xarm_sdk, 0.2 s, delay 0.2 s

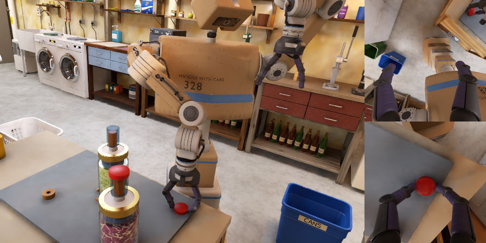R 458 -108 869, 0 0 -100, 26 96 0, 40, tips 0 -28 146, 0 29 147. L 282 202 1240, 0 0 -100, 0 -100 0, 126, tips 0 75 146, 0 -74 147. Base. Camera 1100 -199 1429, -92 10 -39, 7 99 9
right.set_servo_cartesian([458.3, -107.8, 868.7, -179.9, 0.0, 164.8])
right.set_gripper_position(272)
right.move_thumb(0.0, -28.1, 146.2)
right.move_index(0.0, 28.9, 146.6)
left.set_servo_cartesian([282.3, 202.5, 1240.0, 179.9, 0.2, 0.0])
left.set_gripper_position(850)
left.move_thumb(0.0, 74.6, 146.0)
left.move_index(0.0, -74.0, 146.6)
base.move(0.0, 0.0, 0.0)

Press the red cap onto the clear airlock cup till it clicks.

right.set_servo_cartesian([458.2, -107.8, 868.6, -179.9, 0.0, 164.8])
right.set_gripper_position(161)
right.move_thumb(0.0, -18.8, 143.9)
right.move_index(0.0, 14.5, 142.9)
left.set_servo_cartesian([282.4, 202.3, 1240.0, 180.0, 0.2, 0.0])
